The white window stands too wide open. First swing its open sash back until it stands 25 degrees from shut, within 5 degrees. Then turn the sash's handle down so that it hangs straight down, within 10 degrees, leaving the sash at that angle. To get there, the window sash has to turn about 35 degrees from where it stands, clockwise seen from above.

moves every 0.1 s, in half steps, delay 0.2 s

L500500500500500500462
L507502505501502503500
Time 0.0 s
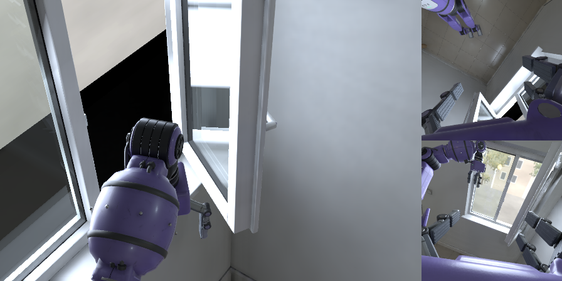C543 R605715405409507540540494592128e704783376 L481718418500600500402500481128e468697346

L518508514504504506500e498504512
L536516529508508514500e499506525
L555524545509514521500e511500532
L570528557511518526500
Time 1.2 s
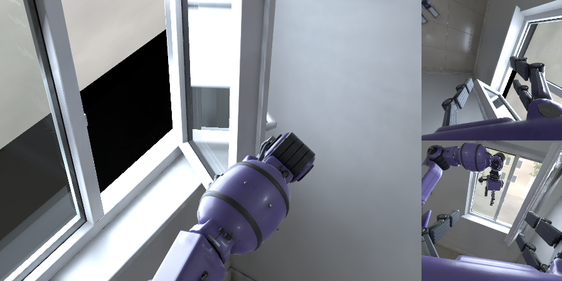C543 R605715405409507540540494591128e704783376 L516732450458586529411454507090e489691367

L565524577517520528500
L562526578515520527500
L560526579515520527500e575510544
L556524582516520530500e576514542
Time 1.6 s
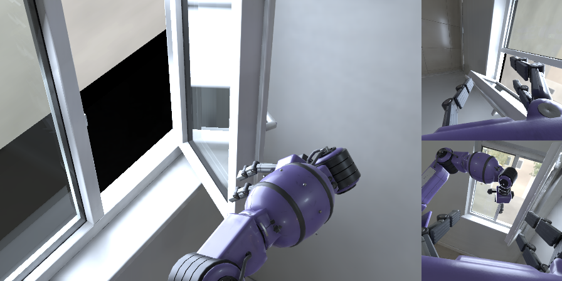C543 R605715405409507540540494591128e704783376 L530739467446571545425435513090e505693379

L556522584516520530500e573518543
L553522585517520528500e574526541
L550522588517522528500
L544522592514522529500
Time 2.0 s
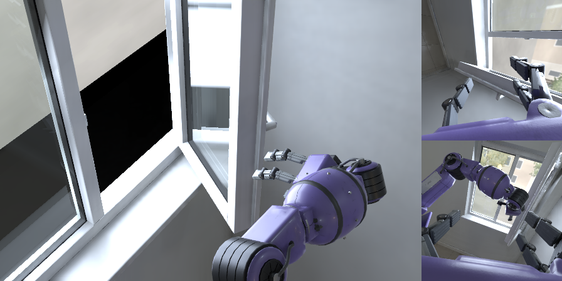C543 R605715405409507540540494591128e704783376 L543744485440553560444419515090e522697388

L540518595516520530500
L536518595516520530500e560548538
L531516598516520530500
L524512599516520530500
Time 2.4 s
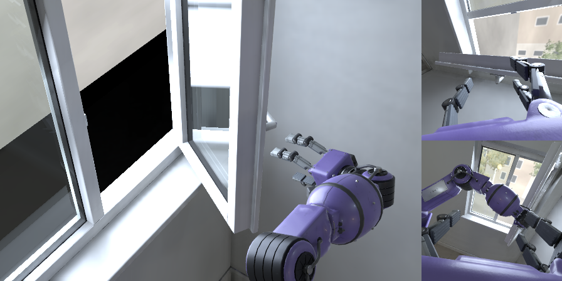C543 R605715405409507540540494591128e704783376 L552749505440532573465407513090e535708398

L514512602516522530500e520570548
L500510601517522528500e498574549
L482508596515520527500e481576549
L467500579513516522500e476558536
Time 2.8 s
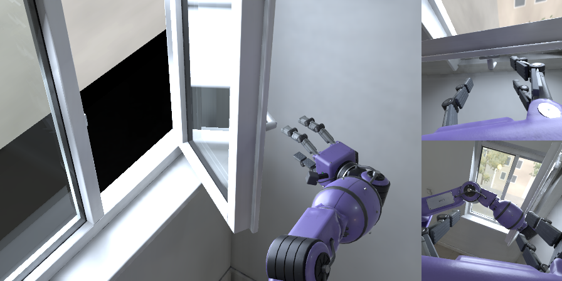C543 R605715405409507540540494591128e704783376 L556753527447512584488401506090e540724409

L454504559509510514500e463544529
L445496532e455518517
L438496510
L436492493502498501500
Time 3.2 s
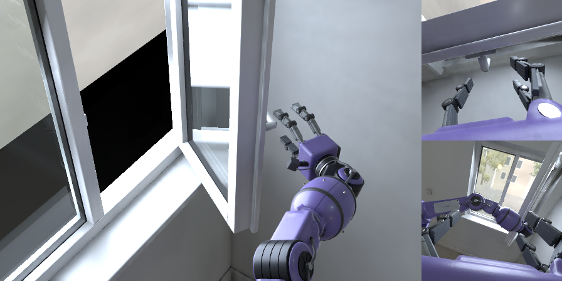C543 R605715405409507540540494591128e704784376 L548754540453501588499400501090e534734416

L436500482499494502500
L421500478500488500500
L410500478501488498500
L401500479501486498500e436488493
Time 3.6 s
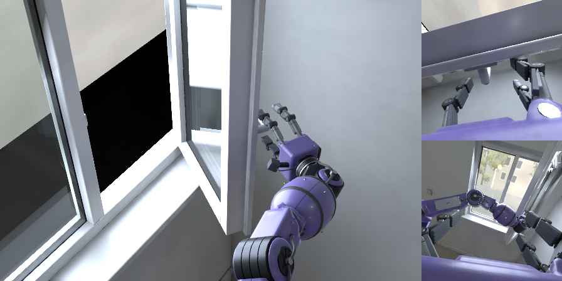C543 R605715405409507540540494592128e704783376 L535753537450500587501400500090e524729414

L396498481501486498500
L396500486500486500500
L397498490500486500500
L399500495498486499500e460502493
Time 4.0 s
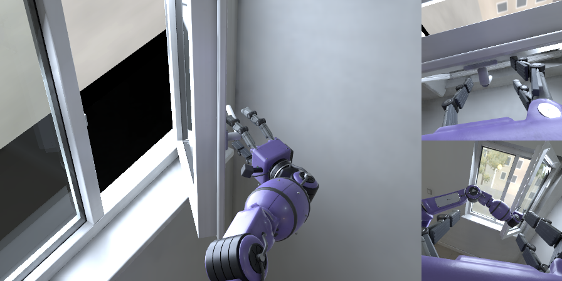C543 R605715405409507540540494592128e704784376 L513753533442499581501400500090e511727412

L399500500499486497500e455514495
L405498502501488498500e453522499
L412502505500488500500e465522502
L429500507500490500500e480516503
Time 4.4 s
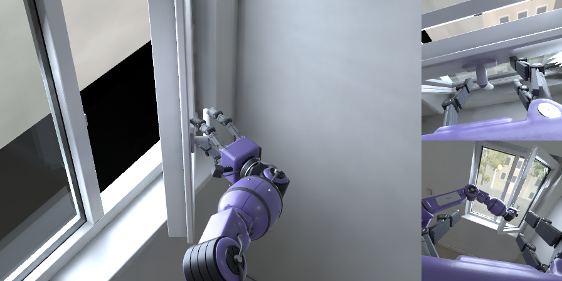C543 R605715405409507540540494592128e704783376 L492753532434500575500400500090e501729411

L446500507500492500500
L464498505
L479500505502498501500
L489502502
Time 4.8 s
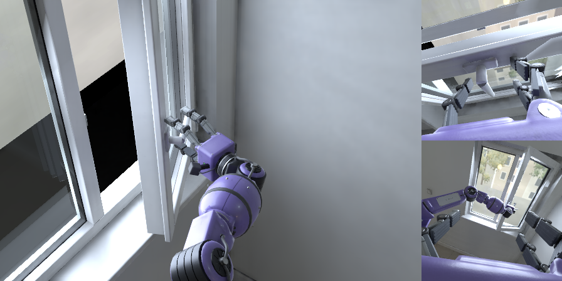C543 R605715405409507540540494591128e704783376 L479753534430500571500400500090e497732412

L496502500500498500500
hold
hold
L502500501500500500460
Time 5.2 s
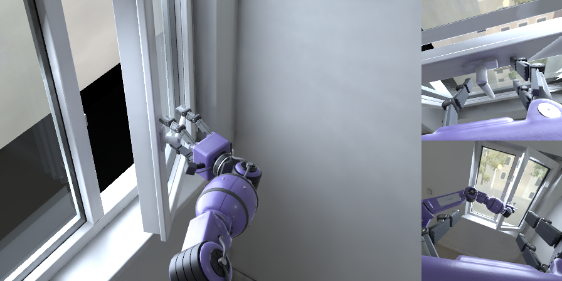C543 R605715405409507540540494591128e704783376 L478753534429500571500400500090e497733412

L502502505502500507500
L505506508502500516500
L508510514503500525500e509532516
L510510519507500533460e509546521
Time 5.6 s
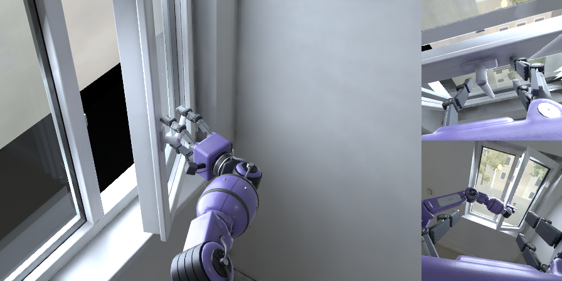C543 R605715405409507540540494591128e704783376 L478754535429495571506400499078e498735413

L509512521507500537500e508556523
L505508519506500539488e507558520
L507508520505502536500e506560517
L504504519505500536500e509560514
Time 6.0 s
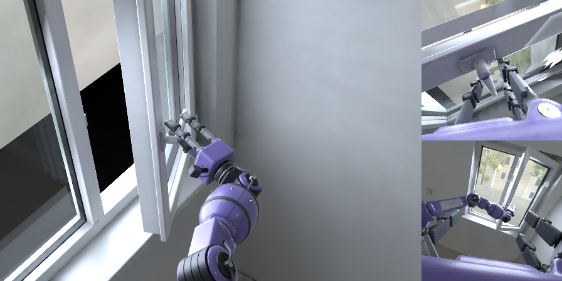C543 R605715405409507540540494591128e704783376 L480756539433474570532405495030e500747418

L502504518506500534500e511562515
L500506517507500533500e510562513
L499504513505500526500e508546507
L501502509502502516500e507526505
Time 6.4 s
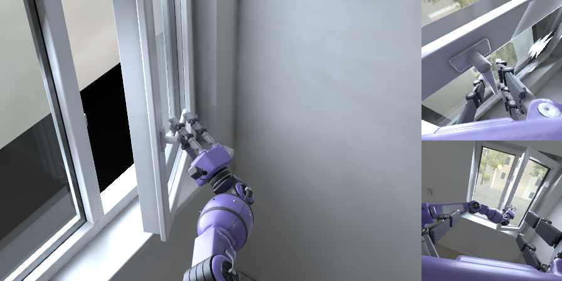C543 R605715405409507540540494591128e704783376 L480757543442455568555417492028e503760421

L501498503502502507500e504512501
hold
hold
L500504500500500500472
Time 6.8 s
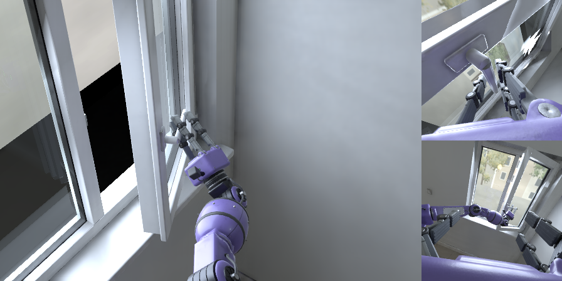C543 R605715405409507540540494591128e704783376 L481756544446450568561421490028e504763422

L499502502
hold
hold
hold
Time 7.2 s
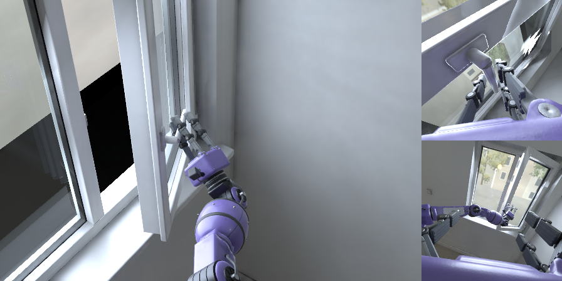C543 R605715405409507540540494592128e704783376 L480757544446450568561421490025e504764422

hold
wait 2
L500506500491498501500
L500510500484498502500
L501516498473500504500
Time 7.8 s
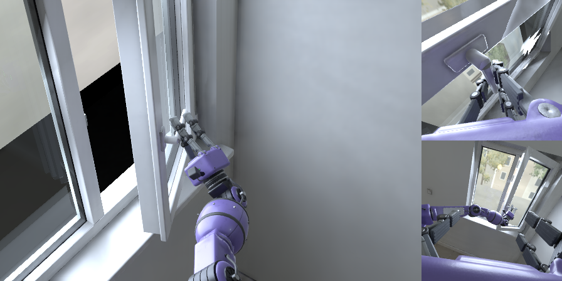C543 R605715405409507540540494592128e704783376 L481757544446450568561421490016e503763422

L499524497461498506500
L497534497454498508500
L496540494451498509500
L494544493450496508500e456452476
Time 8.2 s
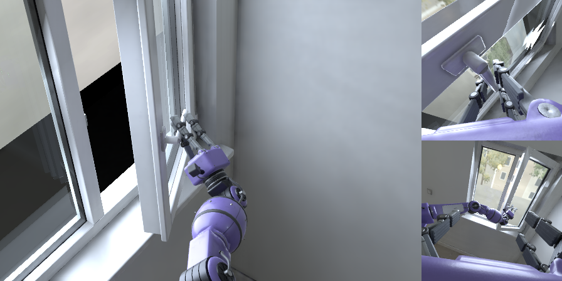C543 R605715405409507540540494592128e704784376 L481757544448459575562422501019e497754419

L493544491450496508500e462456477
L492544488450496507500
L493542484450496507500
L492542482450496508500
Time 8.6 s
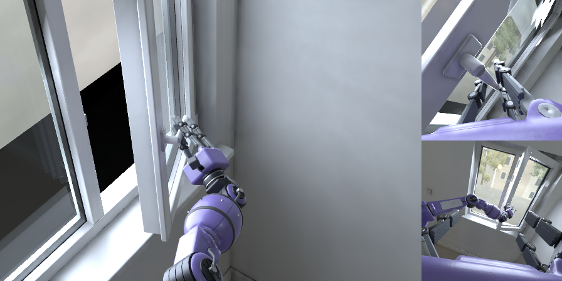C543 R605716405409507540540494592128e704784376 L481760543450478584567428521021e491745414

L491540479450496508500
L492538477450494508500
L490536475451494509500
L492534471451496509500
